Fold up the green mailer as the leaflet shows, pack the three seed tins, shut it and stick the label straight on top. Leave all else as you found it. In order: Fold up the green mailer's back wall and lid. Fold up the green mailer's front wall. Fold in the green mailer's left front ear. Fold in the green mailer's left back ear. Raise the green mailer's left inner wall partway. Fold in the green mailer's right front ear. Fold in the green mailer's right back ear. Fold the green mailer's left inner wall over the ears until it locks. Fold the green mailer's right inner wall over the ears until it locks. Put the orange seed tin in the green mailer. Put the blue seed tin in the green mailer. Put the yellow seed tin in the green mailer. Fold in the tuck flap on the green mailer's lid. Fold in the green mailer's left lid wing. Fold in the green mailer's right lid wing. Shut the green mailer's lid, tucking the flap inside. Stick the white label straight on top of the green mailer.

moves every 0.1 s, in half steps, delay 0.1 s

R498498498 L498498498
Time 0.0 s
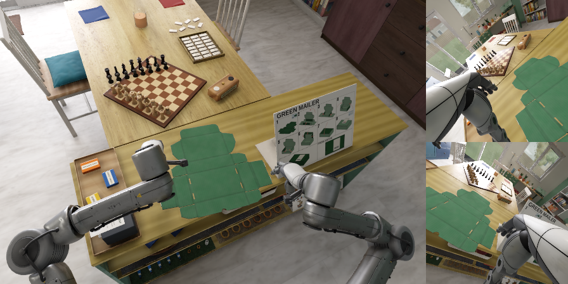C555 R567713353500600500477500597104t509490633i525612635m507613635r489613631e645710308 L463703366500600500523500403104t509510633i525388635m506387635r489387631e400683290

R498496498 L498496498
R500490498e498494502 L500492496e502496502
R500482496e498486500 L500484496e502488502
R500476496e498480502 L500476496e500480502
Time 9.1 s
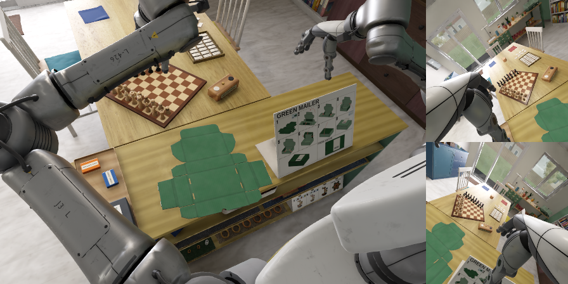C555 R573623406500600500457500590104t509490633i525612635m507613635r489613631e659621378 L468614396500600500543500410081t509510633i519388635m505439614r488434621e423593309

Lm501504488
Lm500501493
Lr500500498
Ri499500500m500496500
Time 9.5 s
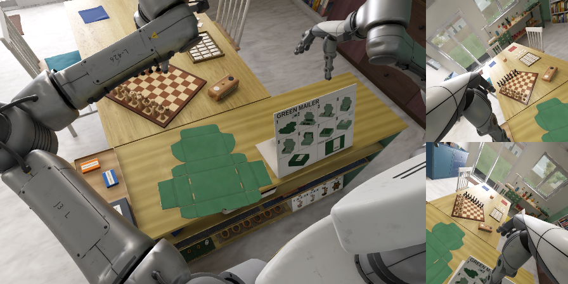C555 R573623406500600500457500590104t509490633i525612635m507613635r489613631e659621378 L468614396500600500543500410073t509510633i517389635m507453582r489457572e423593309

Ri497500500m499475496r499483501
Ri494500500m499446477r499454491
Ri493500499m500443458r500434460
Rm501463453r501450443
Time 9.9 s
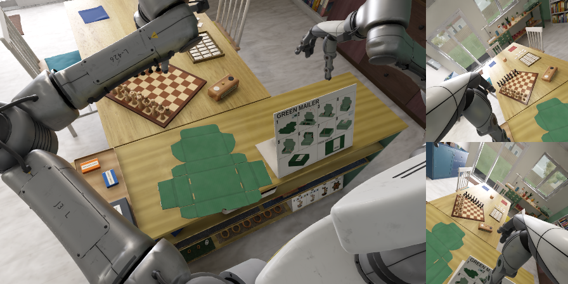C555 R573623406500600500457500590086t509490633i521612635m506572623r488581628e659621378 L468614396500600500543500410073t509510633i517389635m506453580r489457571e423593309

Rm501486471r502477451
Rm501496488
Rm500499494
Rr500500498
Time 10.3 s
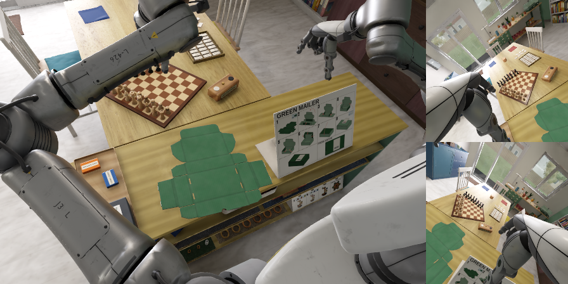C555 R573623406500600500457500590074t509490633i517612634m507547585r489543573e659621378 L468614396500600500543500410073t509510633i517389635m506453580r489457571e423593309

hold
R489514504e497496501 L500514500498504499500
R472548517502500496500e494502504 L501544507494514499500
R457578530503498495500 L500572513490524497500
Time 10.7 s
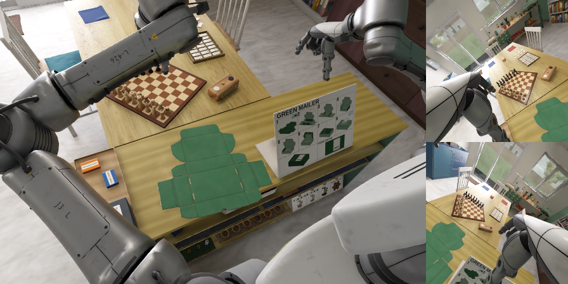C555 R572625407500600500457500590074t509490633i517612634m507547581r489543572e659621378 L469616396500600499541499409073t509510633i517389635m506453580r489457571e423593309

R448590535503498495500 L498582517488528497500
R446590534502498496500 L497582516490526497500
R449590533502498496500 L500580513490526497500
R452590526503496495500 L502578510491526496500
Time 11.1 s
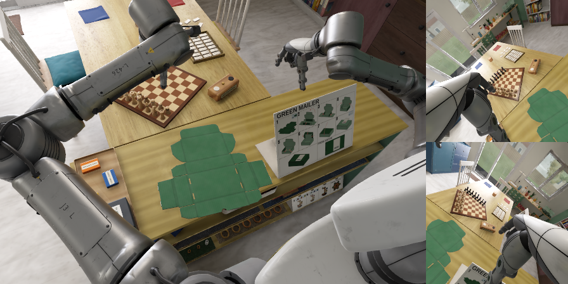C555 R562644415504600500456502590074t509490633i517612634m507547581r489543572e653628381 L468633400500600490523490403073t509510633i517389635m506453580r489457571e423602310

R454592513506494492500 L503578508493526497500
R453596502509492491500 L501580507495524497500
R452598495510490489500 L502582505497522496500
R452600493510488489500 L502582505497522496500
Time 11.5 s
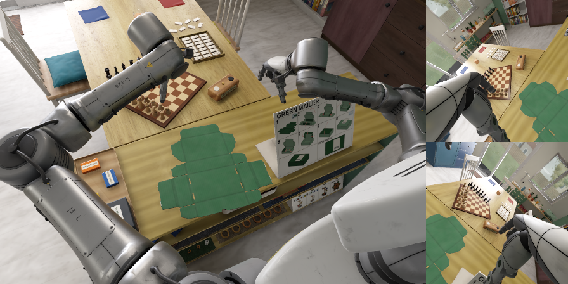C555 R554661418510599503453502588074t509490633i517612634m507547581r489543572e644640382 L469648402500599485507485401073t509510633i517389635m506453580r489457571e423612311

R453598491510488489500 L502582505497524496500
R452598488510488489500 L502582505497524496500e507540503
R455596483511486487500 L503582504497522496500
R454592471512482488500 L501580503497522496500
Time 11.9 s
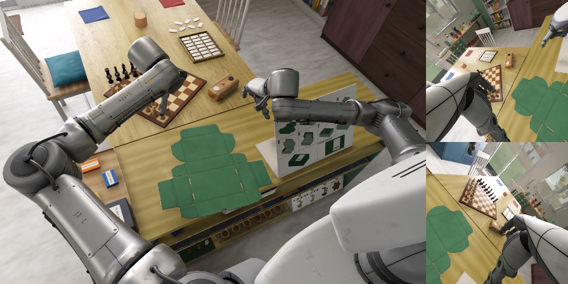C555 R543685417519598511445501583074t509490633i517612634m507547581r489543572e635652381 L470668404500598482487482403073t509510633i517389635m506453580r489457571e424621310

R454586458514478489500 L503580499500522496500
R452584448514476489500 L504580495504520497500
R453584446515476487500 L503580493505520498500
R453586446515476487500 L502582492504520497500
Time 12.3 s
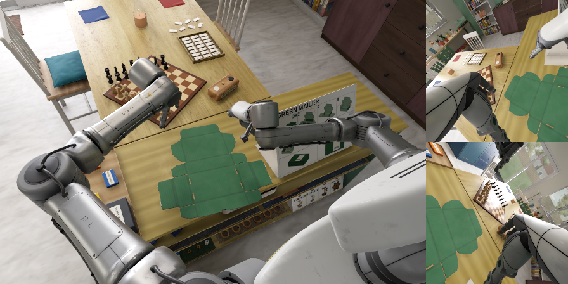C555 R533703409525594524432499574074t509490633i517612634m506547581r489543572e627662378 L470685404499598482472482406073t509510633i517389635m506453580r489457571e425630310

R453586446515476487500 L502582492504520497500
R453578440516474490500 L503582493504520497500
R457564428517470493500 L504582491505520498500e512536497
R459554418516468494500 L503582488505518498500e513536495
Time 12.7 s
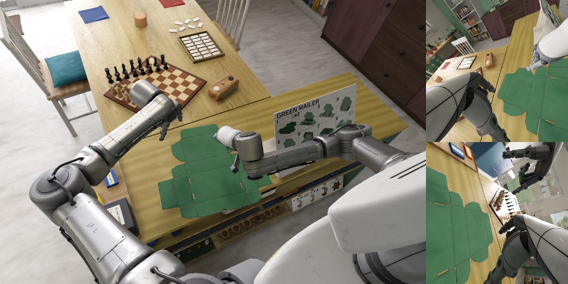C555 R523720398527588540420498560074t509490633i517612634m507547581r489543572e618672373 L470703404498599484458485411073t509510633i517389635m506453580r489457571e427640308

R461550415516468494500 L503578484507518499500
R460550412516466494500 L504580482509518500500
R459550414516466494500e467526480 L502582481509518500500
R462548417513468495500e465522481 L503578484509518500500
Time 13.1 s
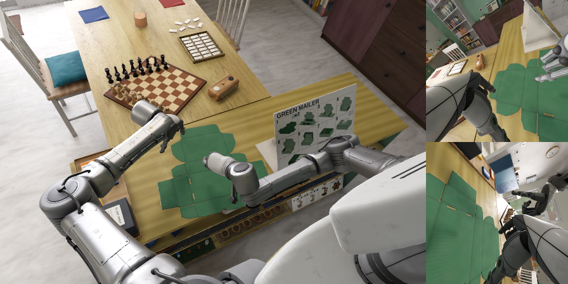C555 R514731381520581556408496538074t509490633i517612634m507547581r489543572e612679367 L471720401497599489446489417073t509510633i517389635m506453580r489457571e429648305

R464546423513470495500e465520481 L503574484508516502500
R471536435511476496500 L504560487506512501500
R483520461507484499500 L503534490504508500500
R494508484 L503512495
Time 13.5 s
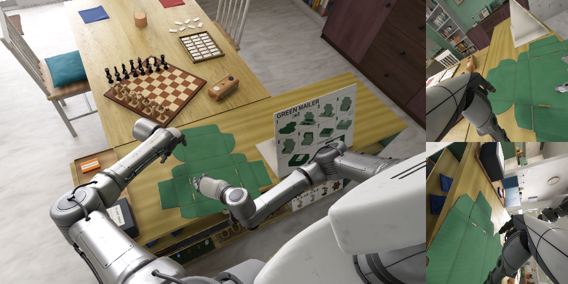C555 R507739368511575565402496521074t509490633i517612634m507547581r489543572e605684363 L471734399496600494438493422073t509510633i517389635m506453580r489457571e432656303

R500502496500498500500 L503502499
hold
hold
hold
hold
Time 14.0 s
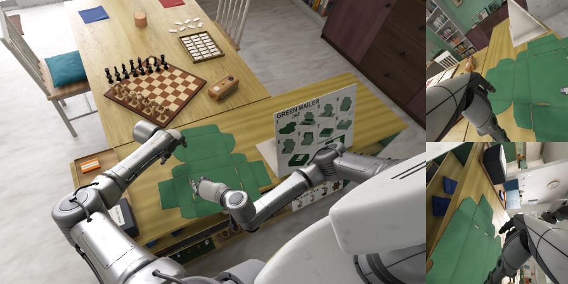C555 R506740366509574567402496518074t509490633i517612634m507547581r489543572e605685362 L471736398496600495437493423073t509510633i517389635m506453580r489457571e432657303

L502496496
R504498497 L502494496
hold
L504496497
hold
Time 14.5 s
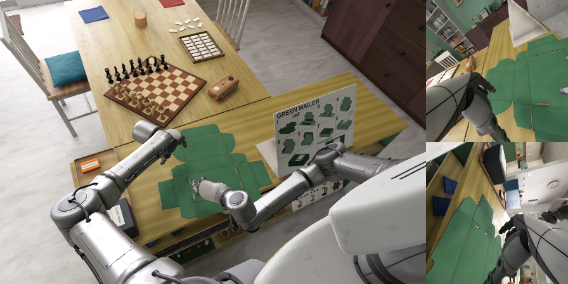C555 R506740366509574567402496518074t509490633i517612634m507547581r489543572e605685362 L471735398496600495437493423073t509510633i517389635m506453580r489457571e432657302

hold
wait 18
R501516498 L501518498
R501534498 L501540498
R503542499 L504552497
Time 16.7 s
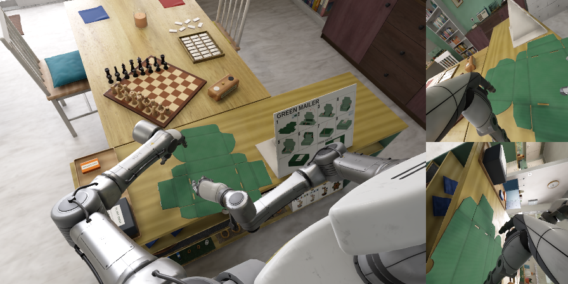C555 R506741366509574567402496518074t509490633i517612634m507547581r489543572e605685362 L471736398496600495437493423073t509510633i517389635m506453580r489457571e432657302

R502542501e494506490 L501550498
R501540498e493506492 L503548499
R501536498e493508492 L501542498
R501528498 L502532496
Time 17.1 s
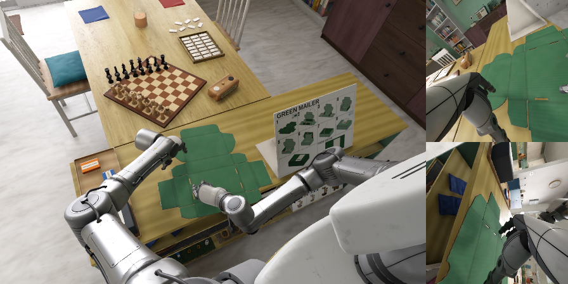C555 R506750366510574567402496518074t509490633i517612634m506547581r489543572e604687359 L471747398496600494437493423073t509510633i517389635m506453580r489457571e437662304

R503518499 L502520496
R501514498 L501514498
R501514498 L501512498
L501508498
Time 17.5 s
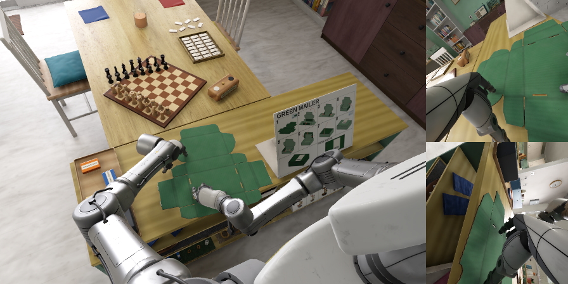C555 R506755366509574567402496518074t509490633i517612634m506547581r489543572e604689357 L472753398496600495437493423073t509510633i517389635m506453580r489457571e440665304

hold
R501500498 Li499498499
hold
hold
Li500497499
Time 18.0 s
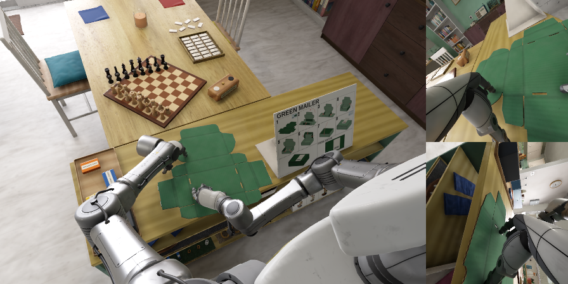C555 R506756366509574567402496518074t509490633i516613634m507547581r489543572e603689357 L472754398496600495437494423073t509510633i516390635m506453580r489457571e441666304

Ri500499500 Li500496499
R503500495 L500500491
R502500477500494500500i500498501 L495500469499494502500i500496499
R503502457500488500500i501496501 L490500442499488502500
R504502446500486500500i501495502e503502495 L486498427500486500500
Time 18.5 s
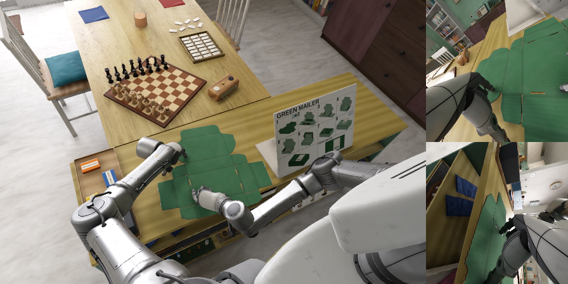C555 R506756363507574567401496515074t509490633i516612634m507547581r489543572e604689356 L471754395496600495439493421075t509510633i516385633m506453580r489457571e439666302

R504502444500486500500i501494502e502502496 L485498424500484500500i500502501
R504502444500486500500i502493502e502502496 L486500427498484499500
R504502446498484499500i502493502 L488500428498486499500i500501500
R505502447498484499500 L488500428500486500500
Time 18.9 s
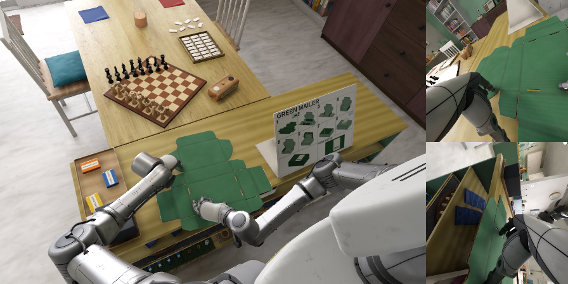C555 R507756352500574568400496505072t509489633i515607635m507547581r489543572e605690355 L468754380497600494448494415075t509510633i516385633m506453580r489457571e431670286

R505502452498486499500t500501500i503496501 L491498431499488502500i500502501
R504502469 L495494460i500502501
Ri504497501 L501490489498500499500i500503501
L504486506498504499500i500501501
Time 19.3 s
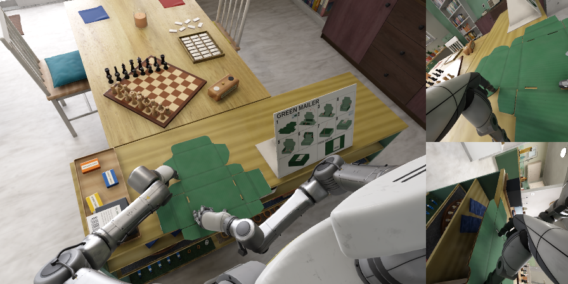C555 R507756345495574567400496497070t509489633i515604636m507547581r489543572e605691354 L466754369497600494453493412074t509510633i516387634m506453580r489457571e427672273

Ri504497501 L505480509500504500500
Rt500502500 L505460504
R503504499501500498500i504497501 L495442496500504500500
L467444482500516500500
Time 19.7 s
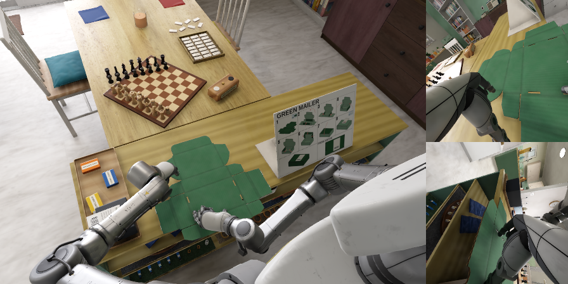C555 R507756345495574567400495497070t509490632i516604636m507547581r489543572e606691354 L467748370497600494451494413073t509510633i516389635m506453580r489457571e425670274

Rt500502500 L440454469501530498500
Rt501503501i504496502 L424460464501536498500
Rt501504501 L419460461501538498500
Rt501504501i504496501 L419462461499538497500
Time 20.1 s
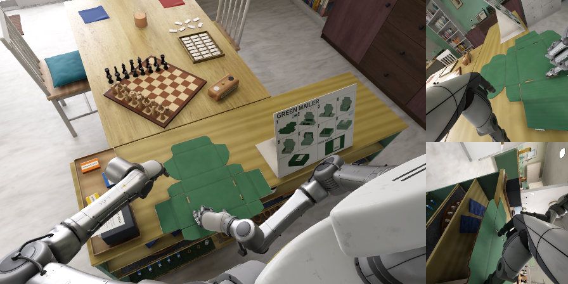C555 R507756345495574567400495497069t509490632i516604637m506547581r489543572e606691354 L454739364496600496434494425073t509510633i516390635m506453580r489457571e415655272

Ri504497501 L421460462499538497500
Ri504499500 L426462465501536498500
Ri504500500 L437466470501532498500
Ri504500500 L459478480499520497500
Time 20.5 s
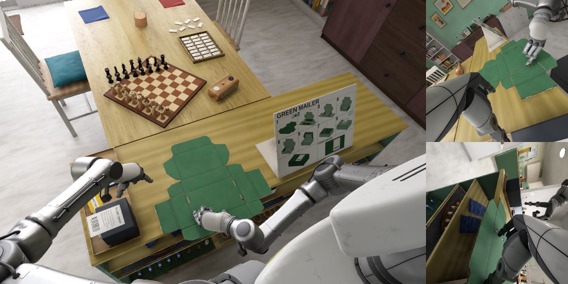C555 R507756345495574567400495498068t509491633i516604636m506547581r489543572e606691354 L438731357496600498417496444073t509510633i516390635m506453580r489457571e409642269

Ri504501500 L478488490499510497500
hold
hold
Ri504499501
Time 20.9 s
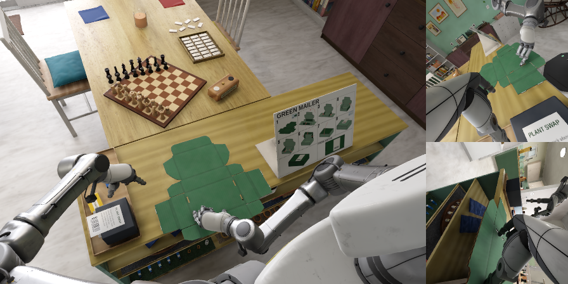C555 R507756345495574567400496498068t509492633i517605636m506547581r489543572e606691354 L433729355498600499413497450073t509510633i516390635m506453580r489457571e408640267

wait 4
Ri504500500
L503500499
Ri504501500
hold
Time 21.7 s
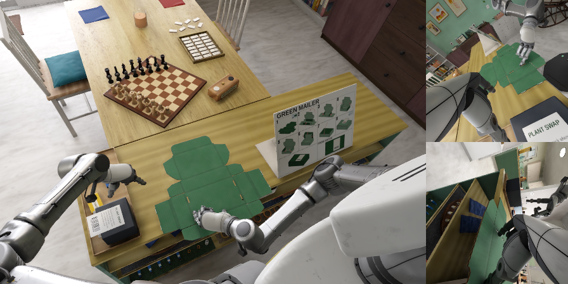C555 R507756345495574567400496498068t509492633i517605636m507547581r489543572e606691354 L433729355498600498413497450073t509510633i516390635m506453580r489457571e408640268

hold
Ri504500501
Lt501493500i507494498
Lt502486502
Ri504500500 Lt505469504i508494499
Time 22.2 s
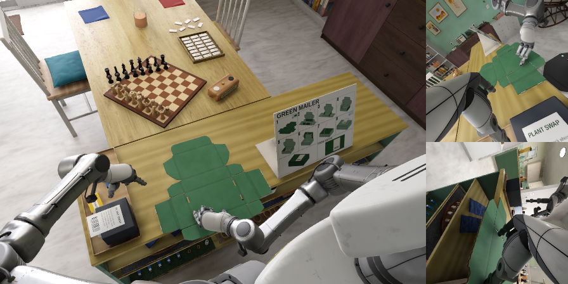C555 R507756345495574567400495498068t509492633i517605637m507547581r489543572e606691354 L434729355498600498413497450069t509506634i520389635m506453580r489457571e408640268

Ri504502499 Lt504473502i504494498
Ri504503499 Lt505469498i502494498
Ri504504499 Lt506468494i501495498
Lt506469491i501495497
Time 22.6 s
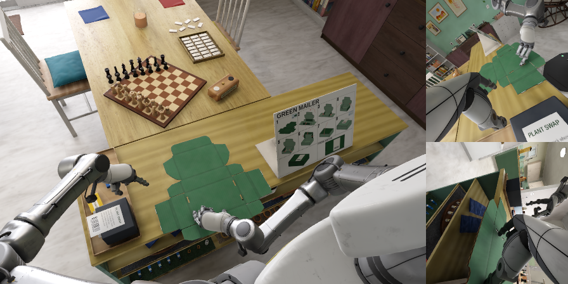C555 R507756345495574567400496498068t509492633i517605636m507547581r489543572e606691354 L434729355498600498413497450038t515472635i525382633m506453580r489457571e408640268

Ri504502500 Lt506471488i501495498
Lt506473484i500495497
Ri503500501 Lt506475482
Lt505478481i500495497
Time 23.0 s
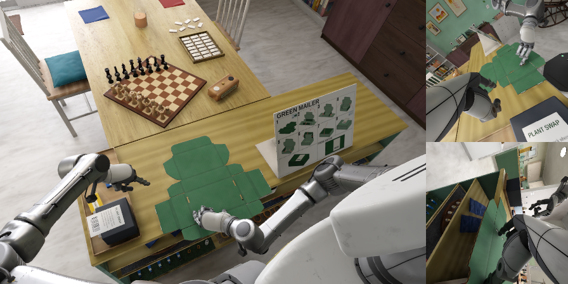C555 R507756345496574567400496498068t509492633i517606636m507547581r489543572e605691354 L434729355498600498413497450003t522435620i526379631m506453580r489457571e408640268

Lt505481482
Ri504500500 Lt504486486
Ri504501500 Lt503491490
Lt502495493i501495497
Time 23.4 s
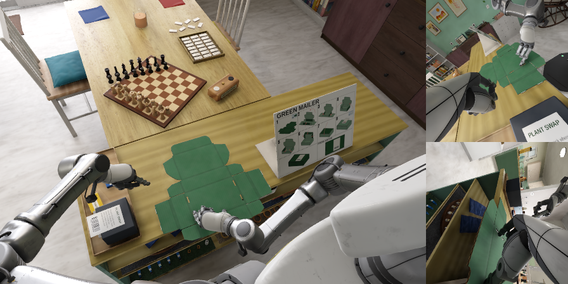C555 R507756345495574567400496498068t509492633i517605636m507547581r489543572e606691354 L434729355498600498413497450000t528413601i525378631m506452580r489457571e408640268

Ri504502500
Lt501498496i501495497
Li501495497
Li500495497
Ri503503500 Li500495497
Li500495497
Ri504503499 Li500495497
Li501495497
Ri504504499 Li501495497
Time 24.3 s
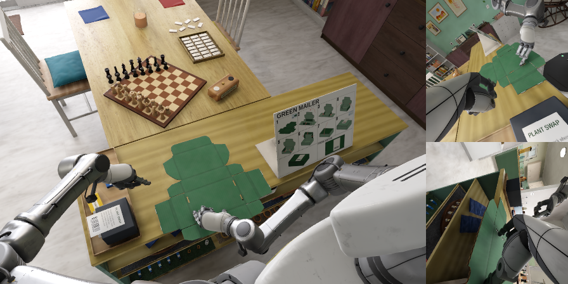C555 R507756345495574567400496498068t509492633i516605636m507547581r489543572e606691354 L434729355498600498413497450000t528411597i526376630m506452580r489457571e408640268

Li501495497
Li500495497
Ri503502500 Li500495497
Li500495497
Ri503501500 Li500495497
Li500495497
Ri503501500 Li501495497
Ri503500500 Li501495497
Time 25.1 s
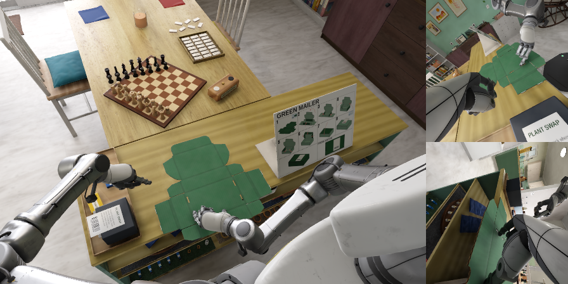C555 R507756345496574567400496498068t509492633i517606636m507547581r489543572e605691354 L434729355498600498413497450000t528411596i526372628m506452580r489457571e408640268

Li501495497
Ri503499501 Li500495497
Li500495497
Ri504498501 Li500495497
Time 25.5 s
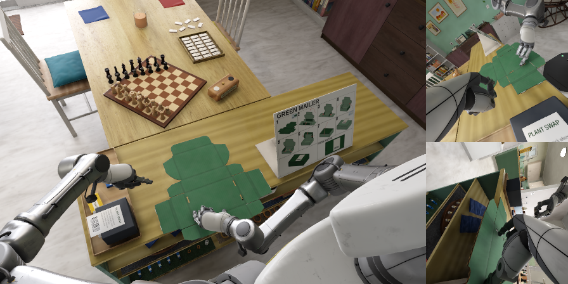C555 R507756345496574567400496498068t509492633i517605636m507547581r489543572e605691354 L434729355498600498413497450000t528410595i527368625m506452580r489457571e408640268

Lt500499498i500495496
Li500495496
Li501495496
Li501494495
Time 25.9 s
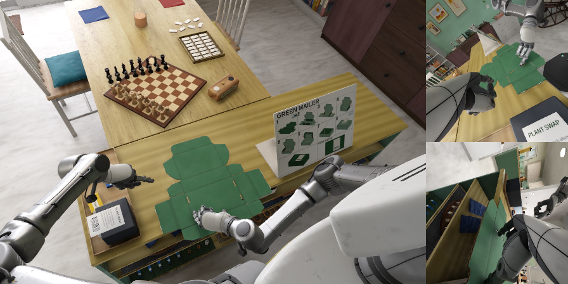C555 R507756345495574567400496498068t509492633i517605636m507547581r489543572e605691354 L434729355498600498413497450000t529410595i527362621m506452580r489457571e408640268

Li501494495
Li501494495
Ri503498501 Li501494494
hold
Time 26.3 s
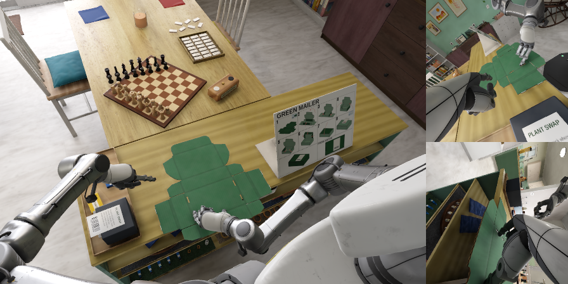C555 R507756345495574567400496498068t509492633i517605636m507547581r489543572e605691354 L434729355498600498413497450000t529410594i528354615m506452580r489457571e408640268

Ri503497501 Li500496495
Li500496495
hold
Li500496495
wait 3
Li501496495
Ri504498501
hold
hold
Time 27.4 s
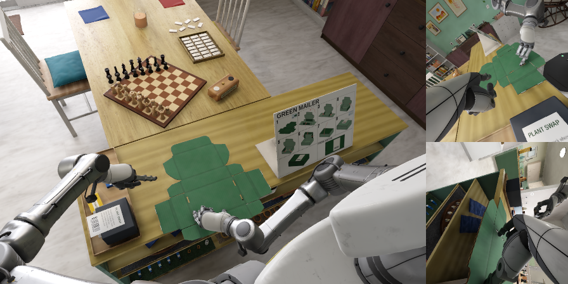C555 R507756345495574567400496498068t509492633i517604636m507547581r489543572e605691354 L434729355498600498413497450000t529410594i528351611m506452580r489457571e408640268

Li500496495
hold
Ri503499501
hold
Li501496495
Ri504500500
Ri504502500
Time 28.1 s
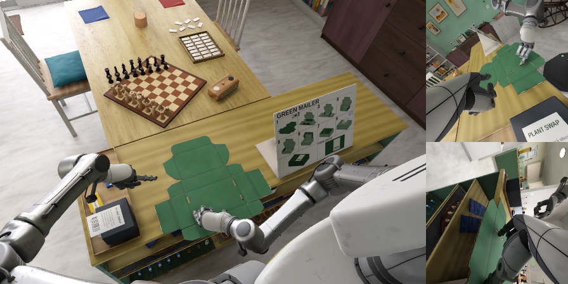C555 R507756345495574567400495498068t509492633i516604637m507547581r489543572e606691354 L434729355498600498413497450000t529410594i528350610m506452580r489457571e408640268

Ri504504499
Ri504506499 Li500496495
Ri504507498
Ri504508498
Ri504509497 Li501496495
Ri504510497
Ri504511497
Ri504512496 Li500496495
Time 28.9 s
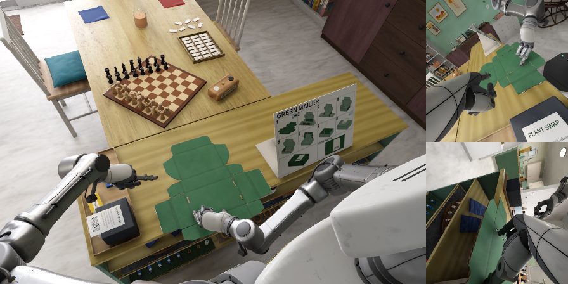C555 R507756345495574567400496498068t509493633i517606636m507547581r489543572e606691354 L434729355498600498413497450000t529410594i528347608m506452580r489457571e408640268

Ri504512496 Li500496495
Ri503510496
Ri503511496 Li500496495
hold
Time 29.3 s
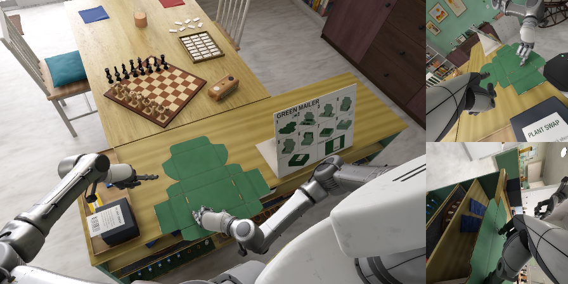C555 R507756345496574567400496498068t509494633i517609635m507547581r489543572e605691354 L434729355498600498413497450000t529410594i529345605m506452580r489457571e408640268

Ri503512495
Li500500499
hold
Ri503512495 Li500502502
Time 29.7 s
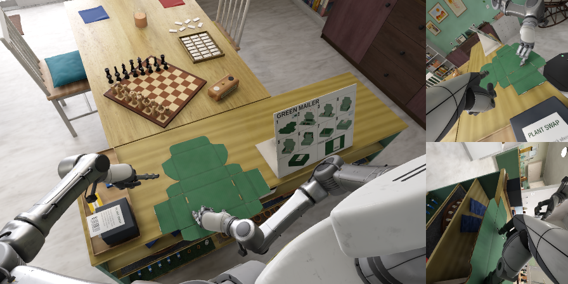C555 R507756345496574567400496498068t510495633i517610635m506547581r489543572e605691354 L434729355498600498413497450000t529410594i529342601m506452580r489457571e408640268

Li500503503
Ri503513495
hold
R500506500504498502500 L503500504501502498500
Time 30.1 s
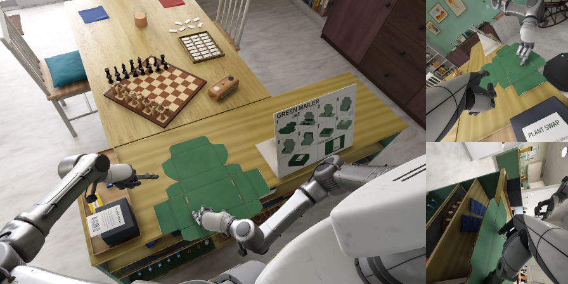C555 R507756345496574567400497498068t510495633i517611635m507547581r489543572e605691354 L434729355498600498413497450000t529410594i529345604m506452580r489457571e408640268

R503510499514498507500i502509496 L506508514504504491500
R505514498524500514500i500504498 L509514522508506484500
R506514496532500517500i500502499e492518474 L509518527510506480500
R508514497533500518500i500501500 L509520527510506480500
